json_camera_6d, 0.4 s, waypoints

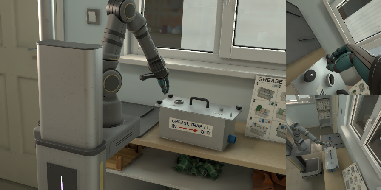R 102 -22 1828, 20 85 48, 19 -51 84, 19, tips 12 24 104, 18 56 105, 3 56 105. Base. Camera 692, 3 -96 -28
{"arm": {"position": [0.102, -0.022, 1.828], "rotation": [-0.961, 0.075, 0.267, 0.192, -0.515, 0.835], "gripper": 0.019, "thumb": [0.012, 0.024, 0.104], "index": [0.018, 0.056, 0.105], "middle": [0.003, 0.056, 0.105]}, "base": [0.000, 0.000, 0.000]}

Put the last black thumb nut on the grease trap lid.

{"arm": {"position": [0.183, -0.013, 1.767], "rotation": [-0.753, -0.101, 0.651, 0.616, -0.458, 0.641], "gripper": 0.004, "thumb": [0.014, 0.040, 0.099], "index": [0.017, 0.044, 0.101], "middle": [0.003, 0.051, 0.103]}, "base": [0.000, 0.000, 0.000]}
